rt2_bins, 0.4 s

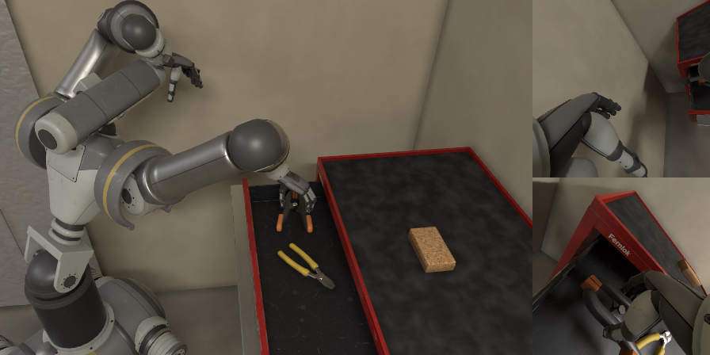R 541 -386 910, -10 -3 -99, 58 -82 -3, 52, tips 12 7 105, 17 71 106, 3 72 105, -10 73 102, -23 68 92. L 459 -88 1189, 0 0 -100, -100 0 0, 81, tips 13 10 103, 18 -89 104, 3 -90 105, -11 -90 102, -24 -88 86. Camera -213 -893 1715, 61 49 -62, 63 -78 0

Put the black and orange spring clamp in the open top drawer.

0 128 129 101 128 128 128 139 128 128 128 128 128 128 128 128 128 128 128 128 128 128 128 128 128 128 128 128 128 0 128 128 128 128 128 128 128 128 128 128 128 128 128 128 128
